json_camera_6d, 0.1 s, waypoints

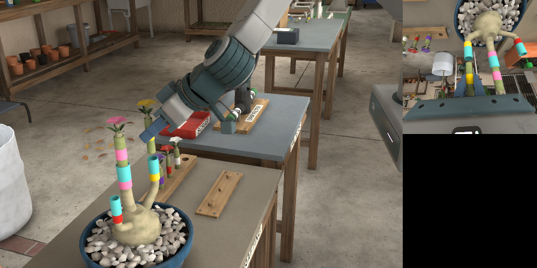R -103 -2 824, -67 54 51, -31 42 -85, 16. Base. Camera 620, -4 -91 -42
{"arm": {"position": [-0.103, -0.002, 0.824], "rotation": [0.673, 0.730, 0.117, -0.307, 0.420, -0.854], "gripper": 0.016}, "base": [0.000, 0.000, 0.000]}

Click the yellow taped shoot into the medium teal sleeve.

{"arm": {"position": [-0.102, 0.000, 0.824], "rotation": [0.674, 0.730, 0.115, -0.303, 0.415, -0.858], "gripper": 0.000}, "base": [0.000, 0.000, 0.000]}
